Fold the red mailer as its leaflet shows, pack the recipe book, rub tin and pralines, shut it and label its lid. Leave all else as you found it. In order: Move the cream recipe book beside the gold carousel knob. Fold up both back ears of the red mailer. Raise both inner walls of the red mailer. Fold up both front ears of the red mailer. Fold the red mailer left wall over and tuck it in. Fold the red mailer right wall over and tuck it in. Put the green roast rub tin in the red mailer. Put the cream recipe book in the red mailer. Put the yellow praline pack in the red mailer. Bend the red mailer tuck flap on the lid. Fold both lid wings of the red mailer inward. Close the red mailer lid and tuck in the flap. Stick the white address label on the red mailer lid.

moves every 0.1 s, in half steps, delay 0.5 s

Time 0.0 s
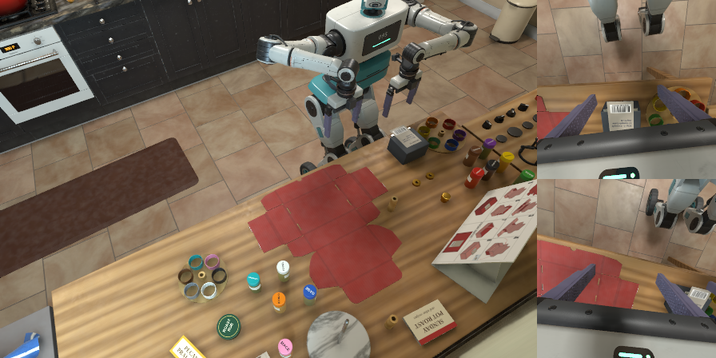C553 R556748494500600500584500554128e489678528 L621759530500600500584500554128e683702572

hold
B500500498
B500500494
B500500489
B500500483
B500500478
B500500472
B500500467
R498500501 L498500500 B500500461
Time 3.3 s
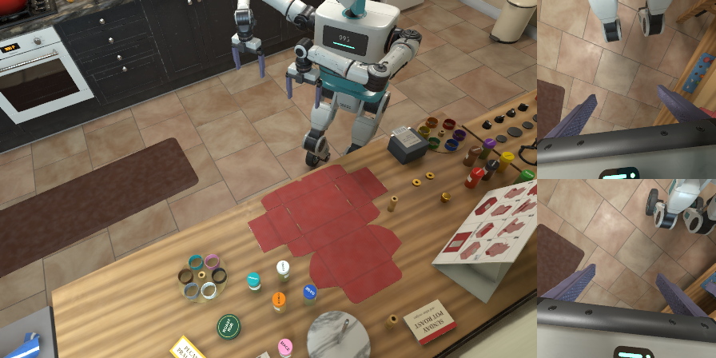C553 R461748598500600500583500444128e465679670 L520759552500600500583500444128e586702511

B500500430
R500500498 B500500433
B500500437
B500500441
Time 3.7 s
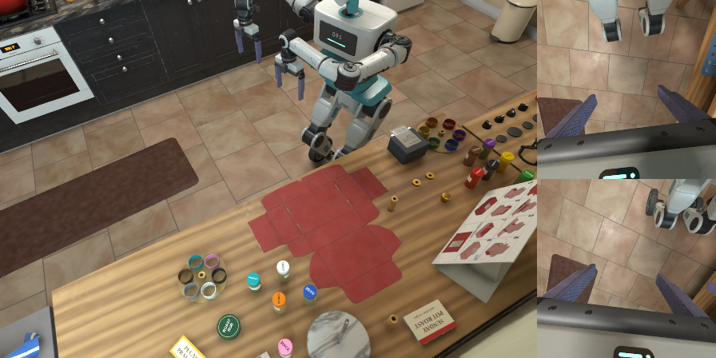C553 R461748629500600500566500425128e482679698 L506759570500600500566500425128e560702515

B500500445
B500500449
L500500498 B500500454
B500500459
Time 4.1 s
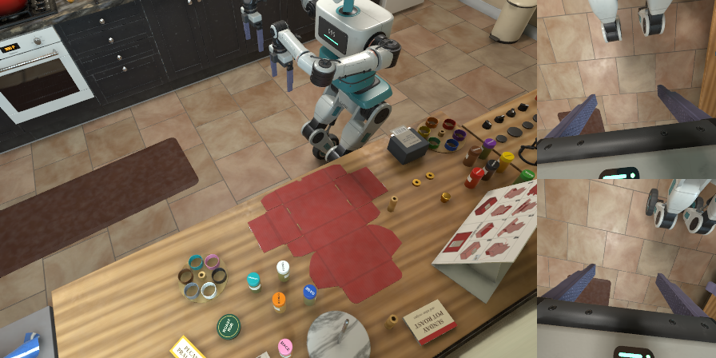C553 R466748656500600500549500413128e502679719 L498759589500600500549500413128e538702523

B500500464
B500500470
B500500475
R499500498 B500500480
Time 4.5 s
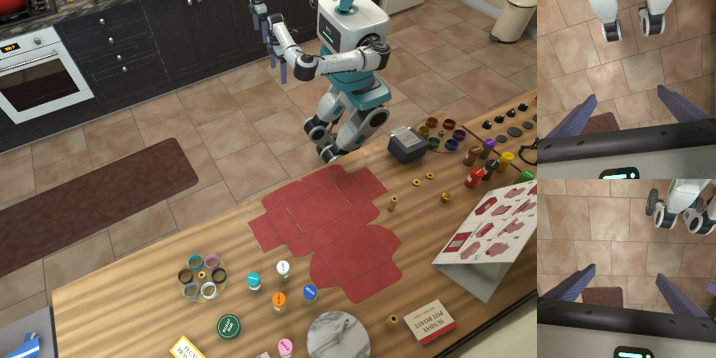C553 R474748676500600500534500406128e521678732 L495759604500600500534500406128e523702533

B500500485
L500500498 B500500491
hold
hold
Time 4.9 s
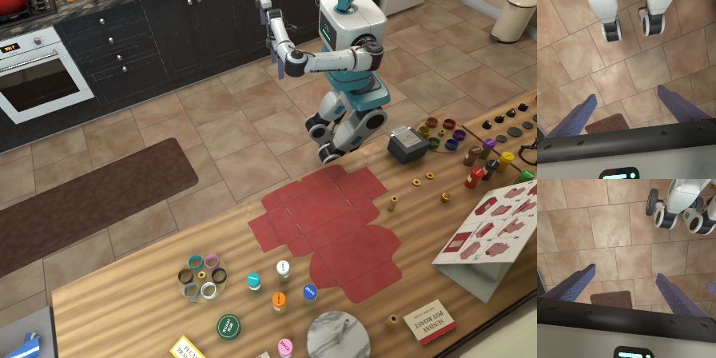C553 R481748687500600500524500403128e534678739 L494759613500600500523500403128e514702541

hold
hold
hold
B504500504
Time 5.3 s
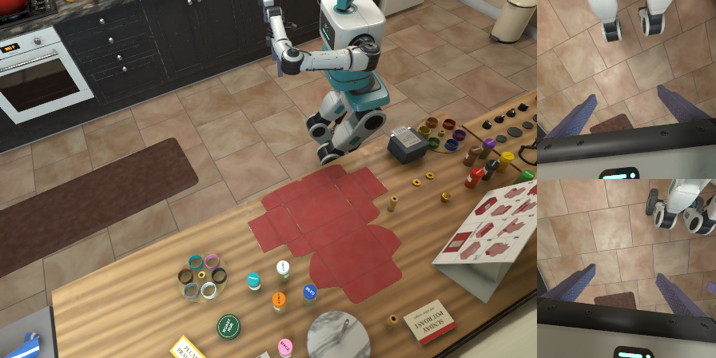C553 R484748691500600500520500402128e540678741 L494759617500600500519500402128e510702544

B510500511
B517500519
B524501527
R499500498 B531501534
L499500498 B537501541
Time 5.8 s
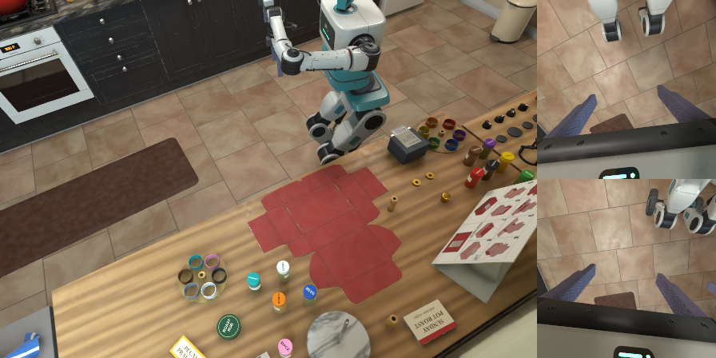C553 R484748691500600500520500402128e540678741 L494759617500600500520500402128e510702544

B543502547
B548503553
R499500498 B553503559
B557503565
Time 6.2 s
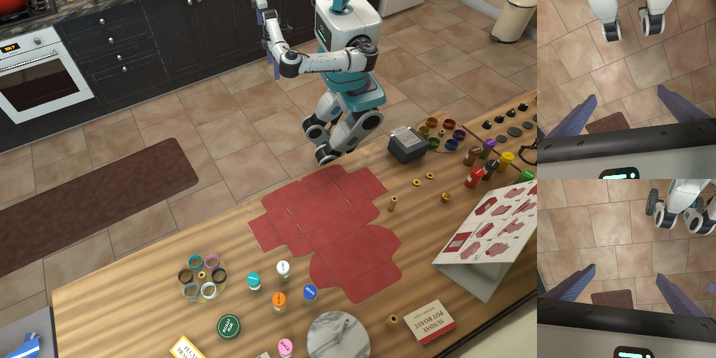C553 R473748684500600500525500403128e526678736 L487759610500600500525500403128e507702538

B561504569
L500502498 B564504572
B567505574
B569505577
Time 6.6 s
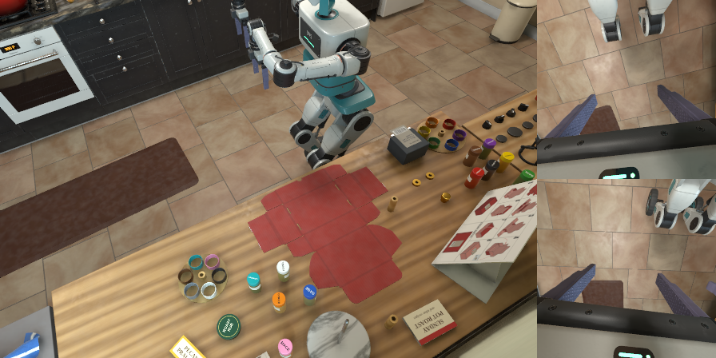C553 R447747662500600500539500408128e492678721 L471759591500600500538500408128e502702523

B570505579
R500500498 B570505579
B570505578
B569505578
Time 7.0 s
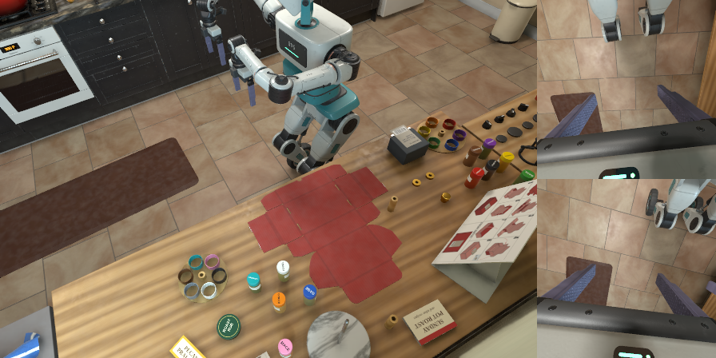C553 R415748623500600500557500418128e446677691 L454759559500600500557500418128e498702499

B568505576
B566505574
B563504570
B559504566
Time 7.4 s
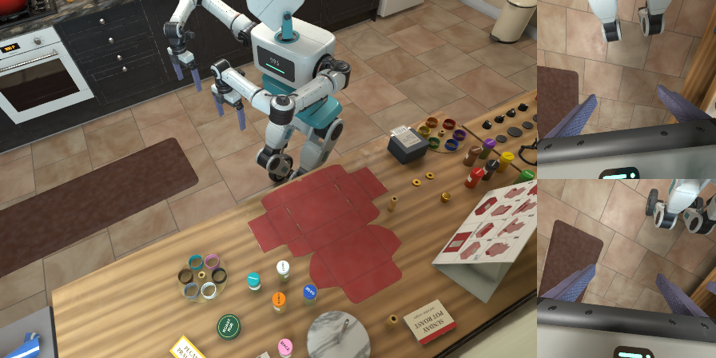C553 R389748572500600500575500434128e403677645 L442759519500600500575500434128e499702471

B555503562
B550503557
B545502551
B540501544
